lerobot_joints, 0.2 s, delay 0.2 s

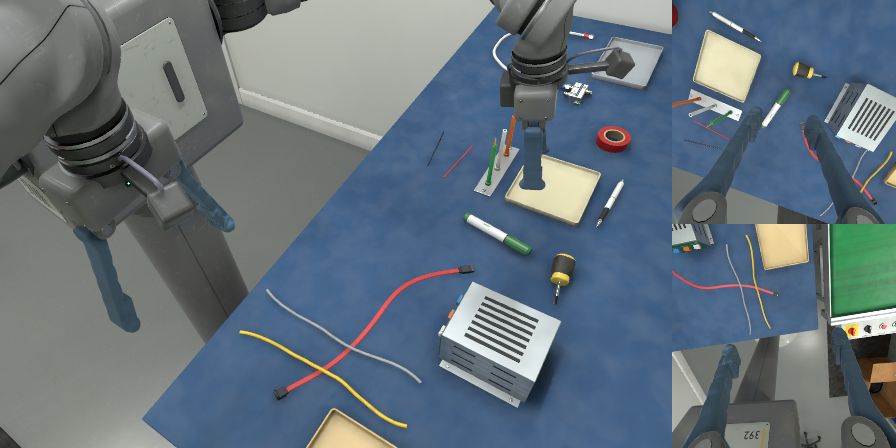R joints 108 42 -73 129 -108 130 -139, 332 -144 356, 0 0 -100, 7 -100 0, 124. L joints 90 58 -82 107 123 -118 107, 533 330 217, 14 9 -99, 33 -94 -4, 59. Camera 678 -251 761, -45 46 -76, 79 61 -10
{"right_j1.pos": 107.5, "right_j2.pos": 42.3, "right_j3.pos": -72.6, "right_j4.pos": 128.5, "right_j5.pos": -108.0, "right_j6.pos": 130.0, "right_j7.pos": -139.3, "right_grip.pos": 100, "left_j1.pos": 89.5, "left_j2.pos": 58.3, "left_j3.pos": -81.8, "left_j4.pos": 107.2, "left_j5.pos": 122.6, "left_j6.pos": -118.4, "left_j7.pos": 106.9, "left_grip.pos": 47}

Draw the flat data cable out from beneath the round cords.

{"right_j1.pos": 111.3, "right_j2.pos": 58.5, "right_j3.pos": -77.4, "right_j4.pos": 129.5, "right_j5.pos": -110.7, "right_j6.pos": 134.0, "right_j7.pos": -149.1, "right_grip.pos": 100, "left_j1.pos": 85.8, "left_j2.pos": 53.6, "left_j3.pos": -91.2, "left_j4.pos": 123.4, "left_j5.pos": 101.7, "left_j6.pos": -117.2, "left_j7.pos": 143.3, "left_grip.pos": 22}
